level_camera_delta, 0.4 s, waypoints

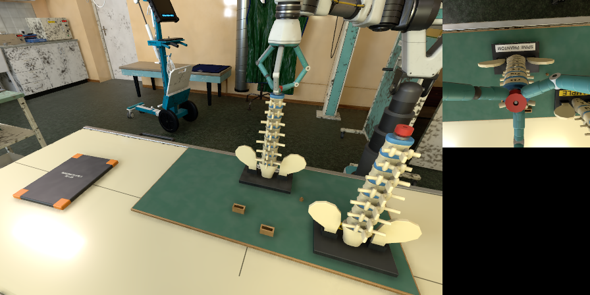R 164 209 626, 0 100 0, 61 0 -80, 20, tips 0 -17 166, 15 5 166, -12 11 166. Base. Camera 1253, 0 52 86, 100 1 0

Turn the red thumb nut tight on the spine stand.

R500501499500528500485t500508496i486503495m505486495 B500500500
